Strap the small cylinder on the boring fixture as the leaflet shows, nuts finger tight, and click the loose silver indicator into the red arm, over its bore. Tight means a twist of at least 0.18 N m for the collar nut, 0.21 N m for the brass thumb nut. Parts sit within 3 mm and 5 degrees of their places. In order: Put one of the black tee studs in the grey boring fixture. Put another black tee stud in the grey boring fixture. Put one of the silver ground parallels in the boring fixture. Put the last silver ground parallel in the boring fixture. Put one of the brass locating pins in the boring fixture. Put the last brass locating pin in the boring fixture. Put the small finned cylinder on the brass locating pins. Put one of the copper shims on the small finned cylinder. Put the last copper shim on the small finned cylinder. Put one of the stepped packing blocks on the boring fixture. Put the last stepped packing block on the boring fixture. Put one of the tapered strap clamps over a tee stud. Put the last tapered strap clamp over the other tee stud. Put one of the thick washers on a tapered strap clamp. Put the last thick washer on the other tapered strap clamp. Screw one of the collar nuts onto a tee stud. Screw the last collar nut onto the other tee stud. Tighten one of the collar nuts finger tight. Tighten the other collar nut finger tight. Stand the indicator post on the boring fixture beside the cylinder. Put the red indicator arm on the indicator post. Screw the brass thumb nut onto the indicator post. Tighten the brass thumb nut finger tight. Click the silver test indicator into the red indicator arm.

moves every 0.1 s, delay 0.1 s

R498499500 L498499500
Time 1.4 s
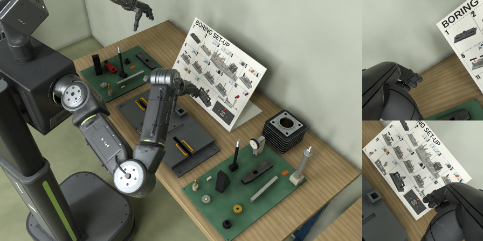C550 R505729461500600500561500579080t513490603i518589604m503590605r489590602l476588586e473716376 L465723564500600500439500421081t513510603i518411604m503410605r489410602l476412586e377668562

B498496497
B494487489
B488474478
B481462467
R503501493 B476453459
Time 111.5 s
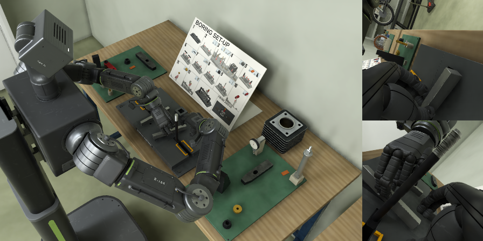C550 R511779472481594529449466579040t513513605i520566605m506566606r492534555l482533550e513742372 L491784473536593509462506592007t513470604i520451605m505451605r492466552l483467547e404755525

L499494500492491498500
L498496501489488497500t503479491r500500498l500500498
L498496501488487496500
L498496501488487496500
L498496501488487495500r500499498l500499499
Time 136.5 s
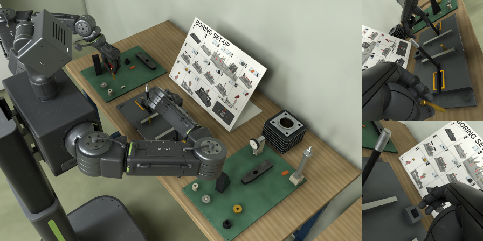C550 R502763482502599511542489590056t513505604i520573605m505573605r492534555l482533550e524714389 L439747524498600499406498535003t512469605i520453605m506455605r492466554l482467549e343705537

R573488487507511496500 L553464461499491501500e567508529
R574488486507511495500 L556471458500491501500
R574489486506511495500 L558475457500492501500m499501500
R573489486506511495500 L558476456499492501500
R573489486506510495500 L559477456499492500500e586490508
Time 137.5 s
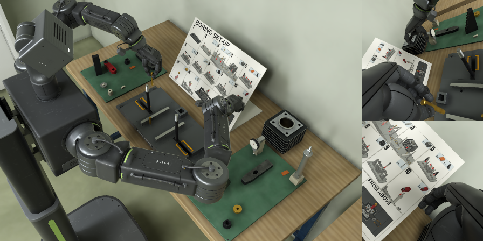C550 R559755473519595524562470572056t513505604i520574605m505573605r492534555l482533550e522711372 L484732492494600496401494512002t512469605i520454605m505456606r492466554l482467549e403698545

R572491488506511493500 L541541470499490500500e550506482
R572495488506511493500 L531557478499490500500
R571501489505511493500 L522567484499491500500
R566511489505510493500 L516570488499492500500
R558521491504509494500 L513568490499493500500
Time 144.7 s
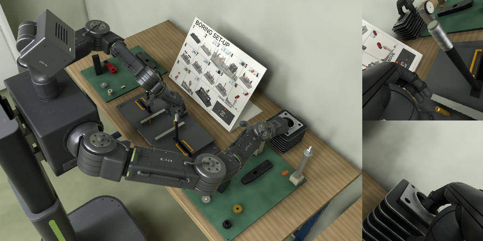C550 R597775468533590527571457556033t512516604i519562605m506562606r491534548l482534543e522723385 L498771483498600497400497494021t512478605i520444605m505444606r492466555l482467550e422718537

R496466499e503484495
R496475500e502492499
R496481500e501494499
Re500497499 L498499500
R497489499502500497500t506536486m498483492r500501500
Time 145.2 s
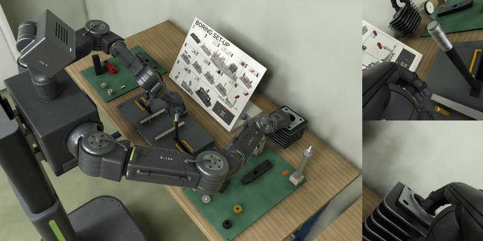C550 R597767468533591526571458556033t511515604i519562605m506561606r492535547l482535543e523719384 L498771483498600497400497494021t512478605i520444605m505444606r492466555l482467550e421718537

hold
R497492499
R497492499502500497500
hold
hold
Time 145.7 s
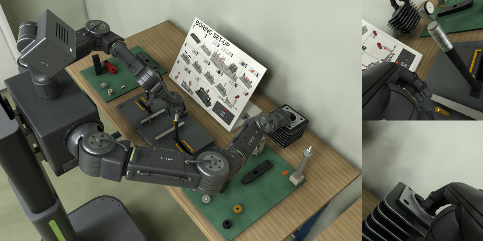C550 R597766468534590527571457556034t512515604i519562605m506561606r492536547l482535543e523719383 L498771483498600497400497494021t512478605i520444605m505444606r492466555l482467550e421718537

hold
hold
hold
R497492500
R497491500i500485496 L497498499
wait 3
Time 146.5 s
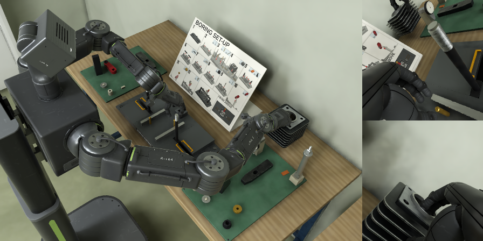C550 R597765468534590527571457556034t512515604i519562605m506561606r492536547l482535543e523719383 L498771483498600497400497494021t512478605i520444605m505444606r492466555l482467550e421718537

R497493499
hold
hold
R497486499
R497477499
R497460499
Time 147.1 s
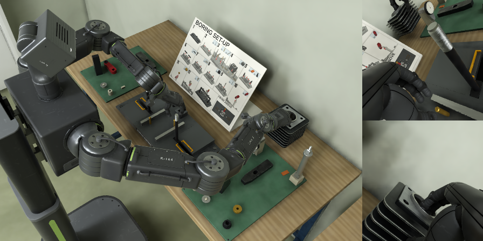C550 R597764468534590527571457556034t512515604i519562605m506561606r492536547l482535543e523718382 L498771483498600497400497494021t512478605i520444605m505444606r492466555l482467550e422718537

R497445499502500497500
R497433500e504468496
R497426499e503466498 Le502500499
R497424500
R496423499 L497499500
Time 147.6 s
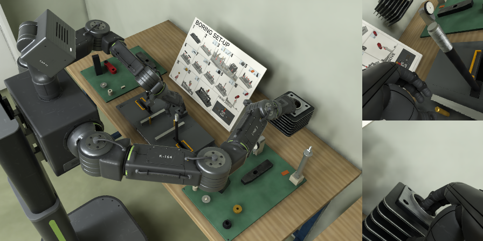C550 R597743468535590527571456555034t512515604i519562605m506561606r492536547l482535543e524707380 L498771483498600497400497494021t512478605i520444605m505444606r492466555l482467550e422718537

R496425499
R496428499
R496440499
R496453500
R496470500
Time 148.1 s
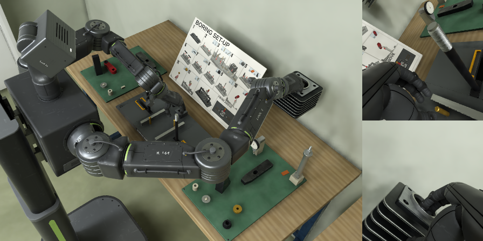C550 R597719468534590527571456555034t512515604i519562605m506561606r492536547l482535543e524698380 L498771483498600497400498494021t512478605i520444605m505444606r492466555l482467550e421718537

hold
hold
hold
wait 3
R495493499
hold
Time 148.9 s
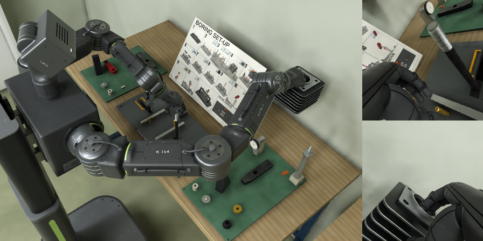C550 R597717468535590527571456556034t512515604i519562605m506561606r492536547l482535543e524697380 L498771483498600497400497494021t512478605i520444605m505444606r492466555l482467550e421718537

hold
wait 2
B495504500
B486512500
B475521500
B465528500
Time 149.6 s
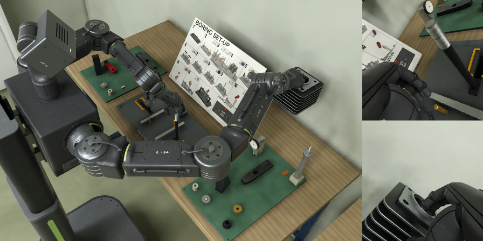C550 R594718468534590527571457555034t512515604i519562606m506561606r492536547l482535543e517697380 L494771483497600497400497494021t512478605i520444605m505444606r492466555l482467550e414718537

B457534500
B452539500
B449542500
B449542500
B451540500
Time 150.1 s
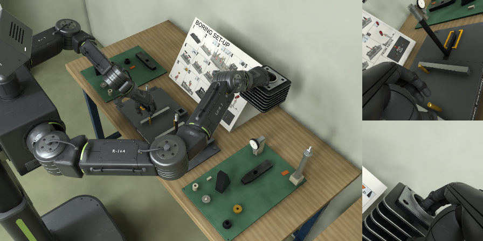C550 R559717469535590527571456556034t512515604i519562606m506561606r492536547l482535543e485697381 L459771484498600497400498494021t512478605i520444605m505444606r492466555l482467550e383718538

B455536500
Rt506537486i500486496m498482491 B461531500
B469525500
B479517500
Rm499483492 B490508500
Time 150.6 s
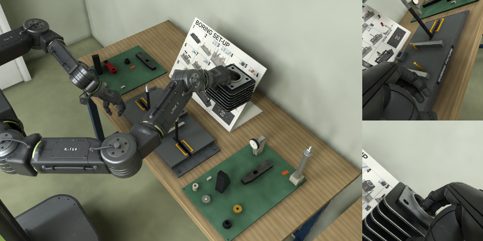C550 R535716470535590527570456556034t514515604i520562605m504561606r492536547l482535543e462697382 L437770484498600497400498494021t512478605i520444605m505444606r492466555l482467550e360718538

hold
hold
Rt503537486m500484492
hold
hold
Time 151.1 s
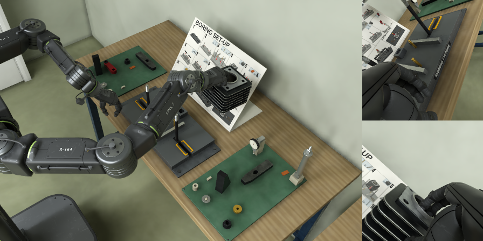C550 R536718470534590527571456555034t514514604i520562605m504561606r492536547l482535543e461697382 L436771484497600497400497494021t512478605i520444605m505444606r492466555l482467550e359718538

hold
hold
Rt502537486
hold
hold
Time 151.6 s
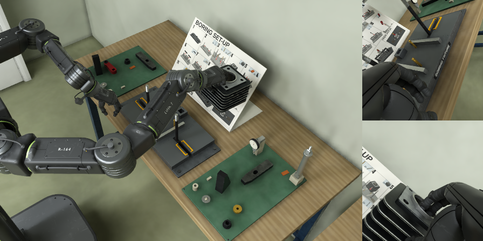C550 R535717470535590527571456556034t513514604i520562605m504561606r492536547l482535543e461697382 L436771484498600497400497494021t512478605i520444605m505444606r492466555l482467550e359718538

hold
R488488500 L498494504500501499500t500503500i500497500m500497500
R481483501 L499490510500503498500t500507500i500492500m500492500
R465480504502500497500 L502480522501507496500i500493500
R451479506 L503471532501510494500
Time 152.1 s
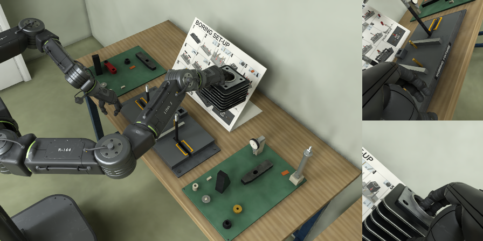C550 R532715470535590527571456555035t512514604i520562605m504561606r492536547l482535543e461696380 L436769486498600497400498496030t512481605i520439605m505439606r492466555l482467550e357716539

R440485508502500496500 L504463541501512492500
R435492509502500497500 L504458547500514492500
R433499509502500497500 L505457550500515491500
R434503509503500497500e499503494 L507455550500515491500
R434507508e499501497 L507457549499514491500
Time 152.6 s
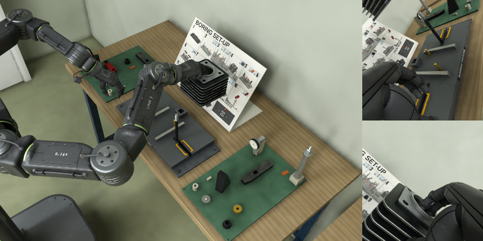C550 R511713473537589528570454555035t512514604i520562605m504561606r492536547l482535543e460697374 L438756502507600498401507513035t512484605i520437605m505436606r492466555l482467550e346709545

R435511508502500497500 L506459545499513491500
R438518507502500497500 L504466537499511493500
R443527507502501497500 L502475527500508495500e493494503
R452538506502501497500 L500485516500505497500e498495501
R461546504503500497500
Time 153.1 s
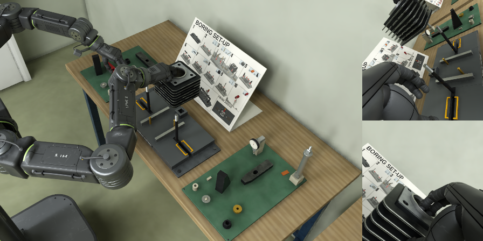C550 R488721476539587529569451553035t512514604i520562605m504562606r492536547l482535543e460700375 L441743517516599495405516528035t512484605i520437605m505436606r492466555l482467550e340705547

R471553502
R477556501503500497500 L498498500
R482557500e500530509
R484556500502500497500e499529511
R486547500502500497500
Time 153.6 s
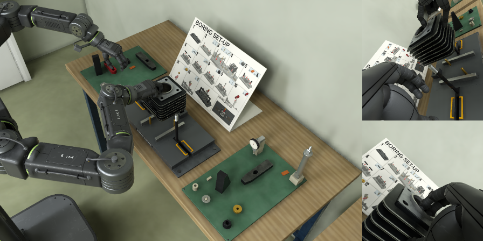C550 R479743478540586531569449552035t512514604i520562605m504561606r492536547l482535543e461711377 L441742518516598495406517529035t512484605i520437605m505436606r492466555l482467550e340704547

R488535500 L498499499
R492520499
hold
hold
hold
